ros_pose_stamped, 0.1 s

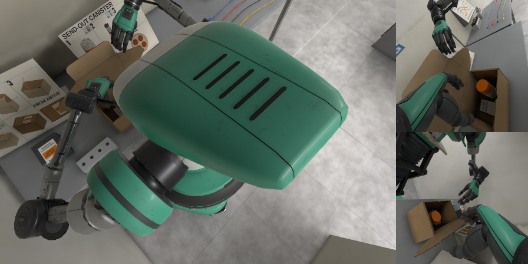R 539 -135 1152, 13 37 -92, -52 81 26, 69, tips 15 5 124, 21 88 125, 4 89 126, -13 89 122, -28 90 109. L 422 69 1111, 17 0 -99, -66 75 -11, 69, tips 15 -5 124, 24 -89 126, 6 -89 125, -10 -40 66, -21 -40 59. Base. Camera -105 125 1846, 21 -25 -94, -72 -69 2
right_pose: {position: {x: 0.5390, y: -0.1347, z: 1.1524}, orientation: {x: -0.257, y: 0.945, z: 0.166, w: 0.116}}
right_gripper: {position: 0.0685}
right_thumb: {thumb_x: 0.0151, thumb_y: 0.0049, thumb_z: 0.1245}
right_index: {index_x: 0.0210, index_y: 0.0883, index_z: 0.1254}
right_middle: {middle_x: 0.0040, middle_y: 0.0886, middle_z: 0.1255}
right_ring: {ring_x: -0.0129, ring_y: 0.0892, ring_z: 0.1219}
right_little: {little_x: -0.0276, little_y: 0.0901, little_z: 0.1089}
left_pose: {position: {x: 0.4218, y: 0.0691, z: 1.1113}, orientation: {x: -0.354, y: 0.931, z: -0.029, w: 0.079}}
left_gripper: {position: 0.0686}
left_thumb: {thumb_x: 0.0149, thumb_y: -0.0051, thumb_z: 0.1243}
left_index: {index_x: 0.0235, index_y: -0.0886, index_z: 0.1256}
left_middle: {middle_x: 0.0064, middle_y: -0.0889, middle_z: 0.1251}
left_ring: {ring_x: -0.0101, ring_y: -0.0403, ring_z: 0.0664}
left_little: {little_x: -0.0213, little_y: -0.0396, little_z: 0.0591}
base: {forward: 0.0000, left: 0.0000, turn_left: 0.000}

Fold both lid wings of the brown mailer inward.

right_pose: {position: {x: 0.5394, y: -0.1354, z: 1.1521}, orientation: {x: -0.256, y: 0.945, z: 0.166, w: 0.115}}
right_gripper: {position: 0.0689}
right_thumb: {thumb_x: 0.0152, thumb_y: 0.0047, thumb_z: 0.1245}
right_index: {index_x: 0.0210, index_y: 0.0882, index_z: 0.1253}
right_middle: {middle_x: 0.0041, middle_y: 0.0888, middle_z: 0.1255}
right_ring: {ring_x: -0.0129, ring_y: 0.0894, ring_z: 0.1219}
right_little: {little_x: -0.0276, little_y: 0.0903, little_z: 0.1089}
left_pose: {position: {x: 0.4264, y: 0.1136, z: 1.1390}, orientation: {x: -0.231, y: 0.968, z: -0.061, w: 0.073}}
left_gripper: {position: 0.0688}
left_thumb: {thumb_x: 0.0148, thumb_y: -0.0053, thumb_z: 0.1243}
left_index: {index_x: 0.0235, index_y: -0.0884, index_z: 0.1256}
left_middle: {middle_x: 0.0064, middle_y: -0.0887, middle_z: 0.1250}
left_ring: {ring_x: -0.0102, ring_y: -0.0405, ring_z: 0.0664}
left_little: {little_x: -0.0209, little_y: -0.0395, little_z: 0.0591}
